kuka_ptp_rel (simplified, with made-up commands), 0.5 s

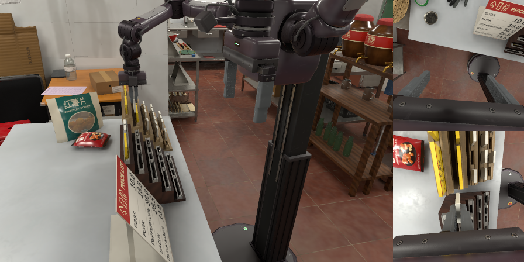R joints 99 51 -113 92 -74 5 46, 505 -298 280, 0 -1 -100, -99 11 0, 7. L joints -3 139 0 100 -75 47 108, 407 453 546, 0 0 -100, 0 -100 0, 110. Torso joints 931. Base. Camera 664 895 743, -31 -83 -46, -94 34 3

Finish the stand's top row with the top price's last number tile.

R: PTP_REL {A1 -0.80, A2 -16.09, A3 -2.28, A4 -11.73, A5 3.22, A6 4.95, A7 5.04}
R: GRIP(0.0)
L: PTP_REL {A1 0.18, A2 -0.28, A3 -0.06, A4 0.39, A5 0.11, A6 -0.35, A7 0.28}
SET_torso({t1 2.2})
